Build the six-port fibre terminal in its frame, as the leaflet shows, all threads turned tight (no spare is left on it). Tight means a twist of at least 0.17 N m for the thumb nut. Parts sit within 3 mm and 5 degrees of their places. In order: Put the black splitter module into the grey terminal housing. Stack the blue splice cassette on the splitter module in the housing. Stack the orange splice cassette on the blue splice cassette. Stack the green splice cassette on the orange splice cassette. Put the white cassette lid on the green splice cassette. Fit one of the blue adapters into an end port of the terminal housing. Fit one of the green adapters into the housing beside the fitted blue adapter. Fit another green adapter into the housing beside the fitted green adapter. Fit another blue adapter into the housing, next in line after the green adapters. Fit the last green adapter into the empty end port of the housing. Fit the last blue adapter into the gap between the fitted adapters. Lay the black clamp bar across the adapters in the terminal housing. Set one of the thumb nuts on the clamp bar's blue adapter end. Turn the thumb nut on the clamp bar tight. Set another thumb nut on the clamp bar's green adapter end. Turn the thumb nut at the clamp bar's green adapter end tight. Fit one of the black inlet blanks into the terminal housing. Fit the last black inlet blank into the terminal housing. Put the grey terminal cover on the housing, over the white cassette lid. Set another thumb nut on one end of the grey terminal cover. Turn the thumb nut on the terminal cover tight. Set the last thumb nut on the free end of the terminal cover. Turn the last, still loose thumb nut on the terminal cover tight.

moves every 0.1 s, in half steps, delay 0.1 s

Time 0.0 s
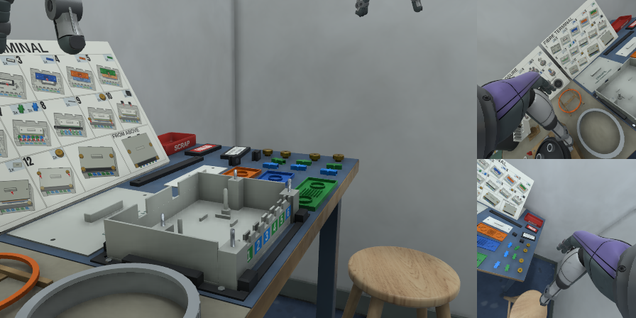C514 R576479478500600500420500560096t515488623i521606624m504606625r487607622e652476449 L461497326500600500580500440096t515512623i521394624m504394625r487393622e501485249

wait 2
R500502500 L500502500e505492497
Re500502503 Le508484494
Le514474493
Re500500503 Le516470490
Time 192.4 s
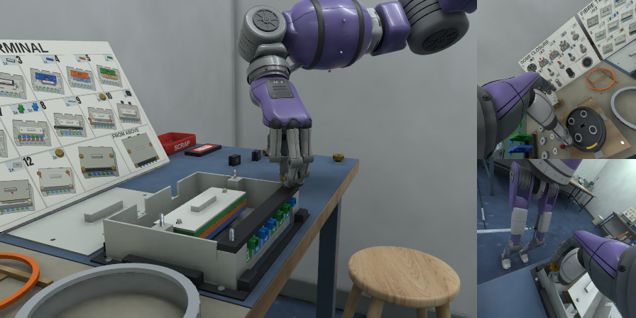C514 R517543394499600500532500405019t515530624i524563626m506563626r490540566e578487432 L446497287500600500591500458096t515512623i521394624m504394625r487393622e511440215

R500500500501464498500t500501500i499499500m500498499
R500500500t500506498i499498499m500496498r500500499
R500500500500498500500t500510497i499495498m500494497r500500497
Rt500508498i499496499m500495498
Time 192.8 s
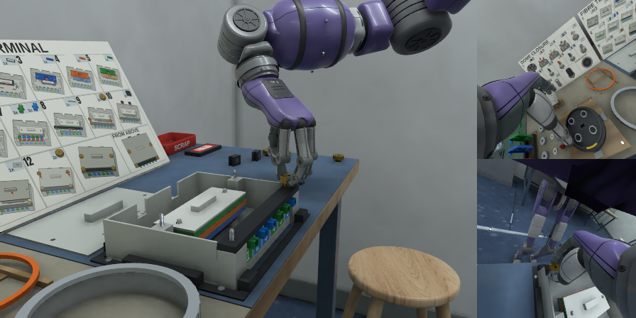C514 R517542394500600500553500415017t516530624i524562626m506562626r490540565e570487430 L446497287500600500591500458096t515512623i521394624m504394625r487393622e511440215

Rt500508498i499495499m500494498r500500497
R500500500500504500500r500500497
R500500500500518500500r500500497
R500500500500540500500t499509498m499495498r500500497
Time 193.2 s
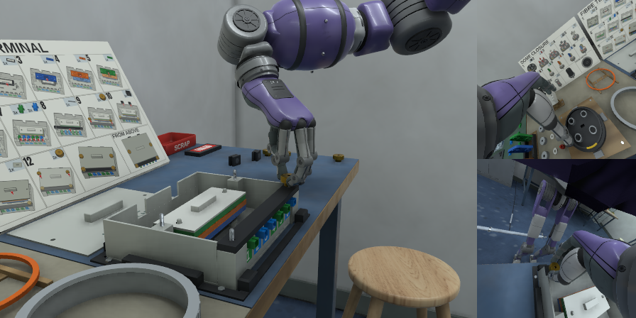C514 R517542394500600500552500414016t516531624i523561626m507562626r490540561e570487430 L446497287500600500591500458096t515512623i521394624m504394625r487393622e511440215

R500500500500574500500
R500500500502600501500r500501497
R499502502500614500500
R499502502499616502500t501510497m500494497
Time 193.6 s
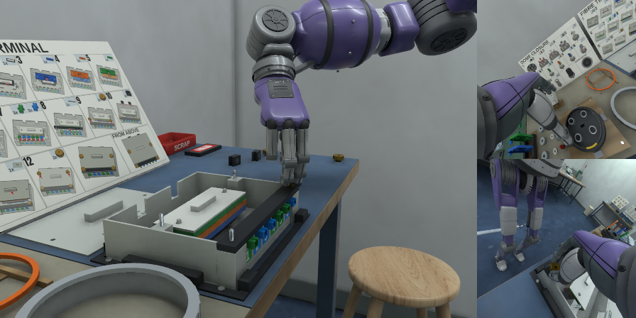C514 R517542394500600501498501400016t514531624i523561626m506562626r490541558e582487432 L446497287500600500591500458096t515512623i521394624m504394625r487393622e511440215

R499500502499614502500t501511497i500495498m500493497r500501499
R499500502502610501500t501512496i499494498
R499500502500612500500m500492497r499501499e578516474
R500500500499612502500r499501499
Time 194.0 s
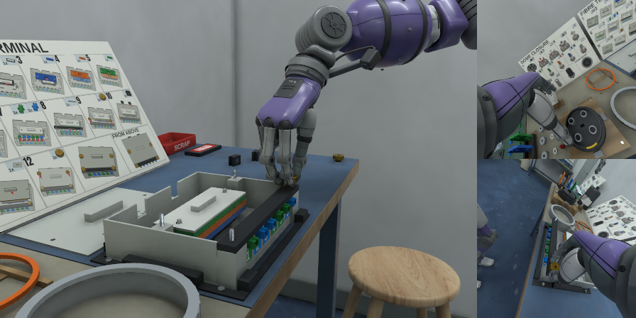C514 R517543394501600501428501431015t515531624i524561625m506562625r490542556e601485434 L446497287500600500591500458096t515512623i521394624m504394625r487393622e512440215

R498502499499616502500e557572418
R497500500502618501500
R499500502502616501500
R499500502503614500500t501511497i500497499m499495498
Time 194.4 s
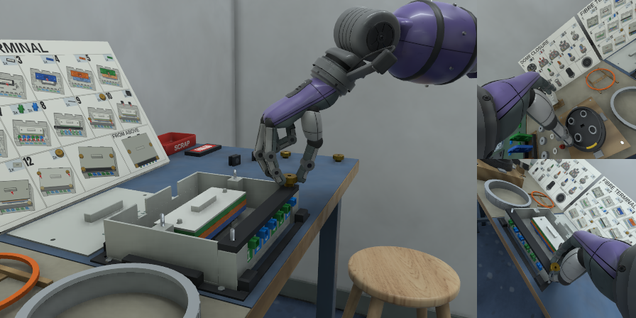C514 R517542394500600499400500505015t514530624i523560625m507562625r489543555e612497419 L447497287500600500591500458096t515512623i521394624m504394625r487393622e511440215

R500500500501600498500t500504499i500499499m500498499
R500500500501572498500t500499500i500501500m500501500
R500500500501526498500m500501500
R500500500501482498500t500498500i500502500m500501500
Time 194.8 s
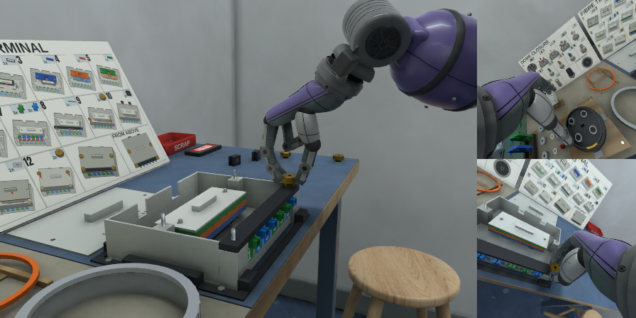C514 R517542394499600499421500561018t514529624i524561625m507563626r489543555e610512394 L446497287500600500591500458096t515512623i521394624m504394625r487393622e511440215

R500502500501436498500t500498500i500503500m500502500
R498502499501402498500t500496500i500504500m500504500
R501500498500384500500
R501500498498380499500t500499500i500504500m500503500r500499503
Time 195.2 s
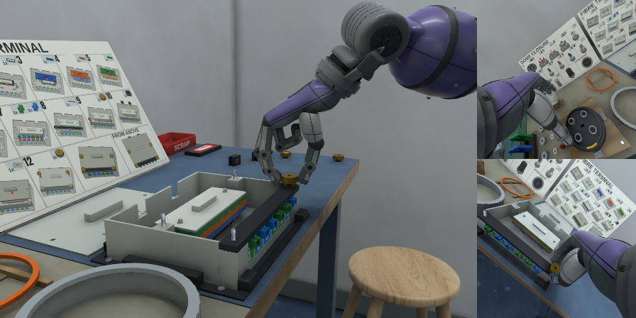C514 R517543394500600501401500517025t514526624i524565625m507566626r489543555e612506406 L446497287500600500591500458096t515512623i521394624m504394625r487393622e511440215

R502500501497386500500t501501500r501498506
R500498503497386500500t501501500r501497507
R500498503497388500500r500499506
R497498503498382499500r500500504e423484528
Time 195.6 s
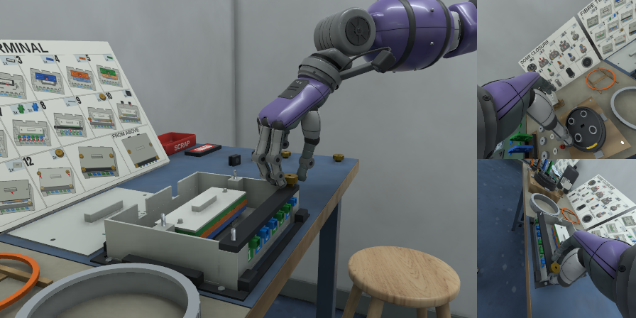C514 R517543394500600502420501440027t515526624i524568625m507568626r490540562e607488430 L446497287500600500591500458096t515512623i521394624m504394625r487393622e511440215

R500500500497384497500r500500503
R500498497496380499500t500501500i500499500m499498499
R500498497498380499500t500504500i500495500m499494499
R498498499498382499500m500495500
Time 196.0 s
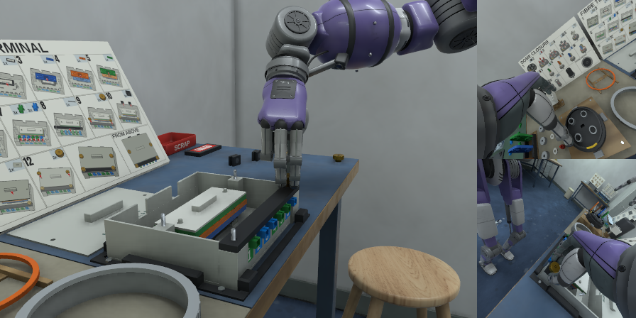C514 R517543395499600501488500401026t515526624i524567625m506567625r490540566e590486433 L446497287500600500591500458096t515512623i521394624m504394625r487393622e511440215

R498498499498400499500t500504500i500495500m500496500
R498498499500424497500t500503500i500495500m500496500
R501498498501468498500t500499500i500497500m500495500
R501498498501512498500t500501500i500499500m501500500
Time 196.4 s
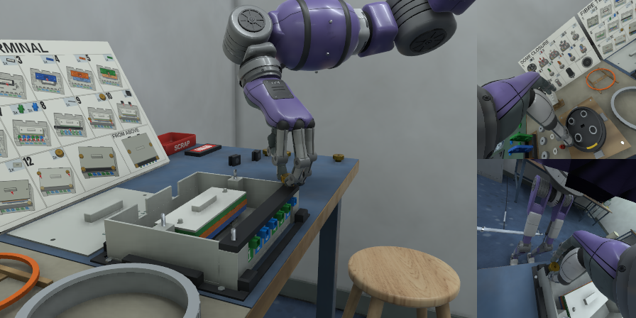C514 R517543394499600500549500413018t515529624i524562626m506561625r490540566e573487430 L446497287500600500591500458096t515512623i521394624m504394625r487393622e511440215

R502500501500558500500t500506498i499497498m500500499r500500499
R500500500500592500500t501512497i499495498m500497498r500500497
R502500501500614500500t503514496i499494498m499495498
R500500500499618502500r500500497
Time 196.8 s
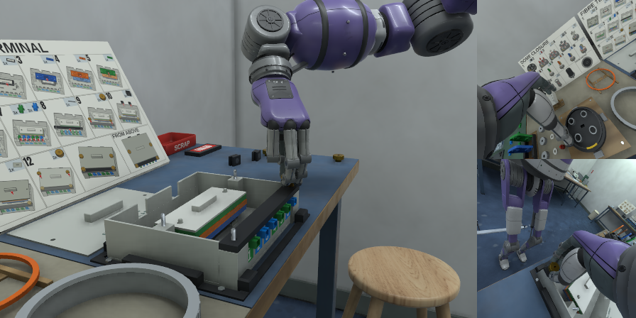C514 R517543395500600501506501400016t514530624i524561625m507561625r490540564e580488432 L446497287500600500591500458096t515512623i521394624m504394625r487393622e511440215

R500500500499620502500m500495498r500500497
R501500498499620502500m500495498
R501500496499618502500i498493498r500500497e585508482
R501500496497614503500e573538452
